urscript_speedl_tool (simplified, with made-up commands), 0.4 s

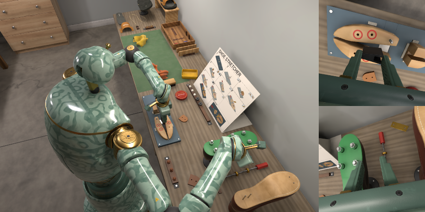R 315 787 422, 54 77 34, 31 20 -93, 32. L -19 917 718, 0 100 1, -28 -1 96, 39. Base. Camera 1015, -3 75 66, 100 4 0

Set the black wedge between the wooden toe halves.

right: speedl(in_tool([0.000, 0.000, 0.000, 0.00, 0.00, 0.00]), a=5)
right: rq_move(181)
left: speedl(in_tool([0.005, -0.007, 0.012, 0.02, 0.03, 0.00]), a=5)
left: rq_move(188)
set_base([0.000, 0.000, 0.000])
